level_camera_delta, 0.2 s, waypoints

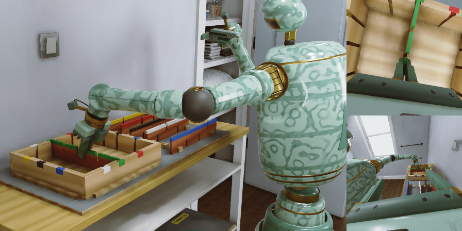R 180 181 1820, -40 7 -91, -91 -10 40, 110. L -266 488 1299, -34 91 23, 55 0 84, 7. Base. Camera 556, 1 27 96, 100 -3 0

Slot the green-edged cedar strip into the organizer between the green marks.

R500500500 L500507500500501500493 B500500500
